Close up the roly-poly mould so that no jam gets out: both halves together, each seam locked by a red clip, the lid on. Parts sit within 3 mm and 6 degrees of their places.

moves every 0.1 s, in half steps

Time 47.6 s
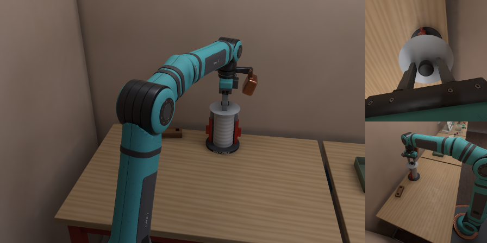C530 R536673574500600500516500599044

hold
R499492499500500500515
R497482497
R499458499
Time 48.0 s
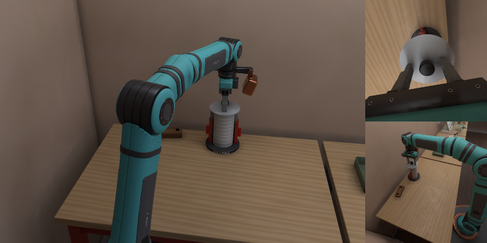C530 R536672574500600500516500599060

R497428497
R499406499
R499396499
R499406499
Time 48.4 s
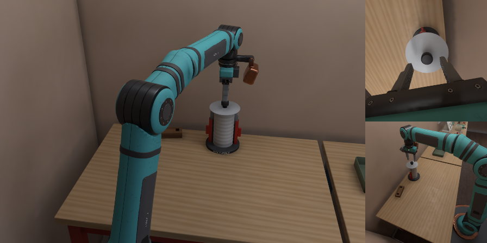C530 R536659574500600500516500599060

R499428499
R499454499
hold
hold
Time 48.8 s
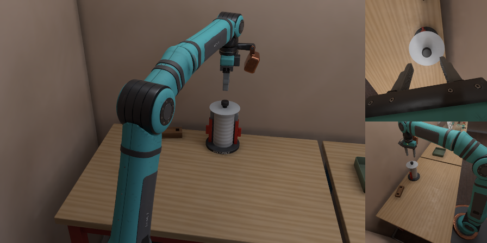C530 R536650574500600500516500599060

hold
hold
hold
hold
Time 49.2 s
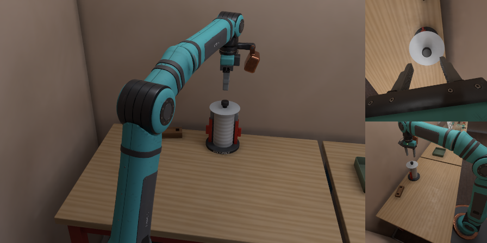C530 R536650574500600500516500599060

hold
hold
hold
hold
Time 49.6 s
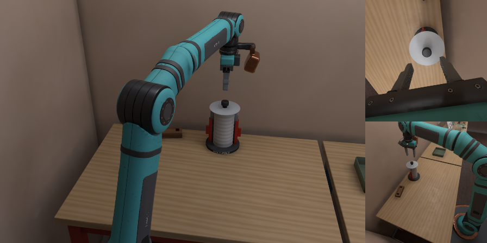C530 R536650574500600500516500599060

done
